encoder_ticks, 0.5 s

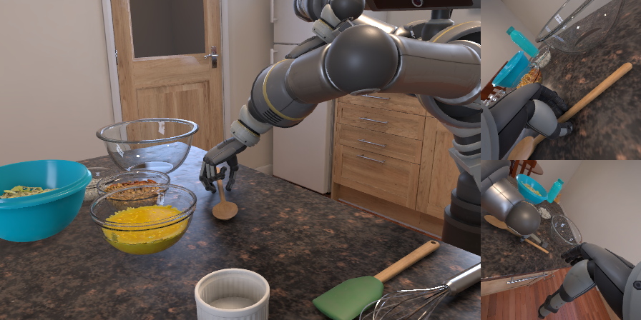R joints 137 17 -85 125 -98 98 -73, 478 51 204, 0 0 -100, 100 0 0, 81, tips 13 -10 103, 18 89 104, 3 90 105, -11 90 102, -24 88 86. L joints -52 132 60 116 52 -67 94, 642 190 12, 0 0 -100, -97 -24 0, 20, tips 13 -22 104, 20 -54 106, 5 -54 105, -8 -34 56, -18 -33 50. Torso joints 181. Camera 479 1073 355, 13 -94 -30, -99 -13 -2
3612,2236,1081,3471,934,3158,1223,81,13,-10,103,18,89,104,3,90,105,-11,90,102,-24,88,86,1453,3545,2728,3371,2634,1289,3121,20,13,-22,104,20,-54,106,5,-54,105,-8,-34,56,-18,-33,50,181

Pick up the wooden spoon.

3613,2236,1082,3470,935,3159,1222,81,13,-10,103,18,89,104,3,90,105,-11,90,102,-24,88,86,1451,3544,2727,3372,2632,1290,3121,0,13,-29,104,20,-43,106,5,-44,105,-8,-34,56,-18,-33,50,181
